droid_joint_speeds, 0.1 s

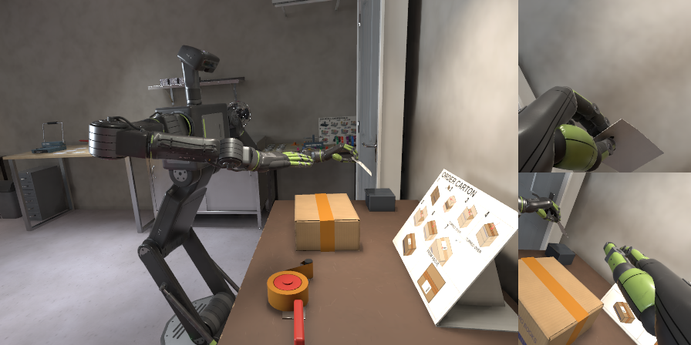R joints 105 79 -116 113 144 -26 -49, 452 -217 278, 14 49 -86, 64 62 45, 29, tips 55 104 74, 27 143 97, 4 153 102, -18 145 98, -40 124 84. L joints 13 39 -17 101 -43 -25 80, 614 329 233, 86 8 -50, -50 -3 -87, 0, tips 15 -44 123, 21 -56 124, 4 -56 124, -13 -52 121, -28 -55 109. Torso joints 466. Base. Camera 742 -1088 528, -38 90 -23, 93 37 -7

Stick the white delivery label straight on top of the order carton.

[-0.81, -0.37, 0.73, -0.45, -0.14, -0.50, -0.51, 0.69, 0.000, 0.000, 0.000, 0.000, 0.000, 0.000, 0.000, 0.000, 0.000, 0.000, 0.000, 0.000, 0.000, 0.000, 0.000, -0.11, 0.37, -0.07, 0.25, 0.36, 0.46, 0.11, 1.00, 0.000, 0.000, 0.000, 0.000, 0.000, 0.000, 0.000, 0.000, 0.000, 0.000, 0.000, 0.000, 0.000, 0.000, 0.000, 0.004, 0.000, 0.000, 0.00]
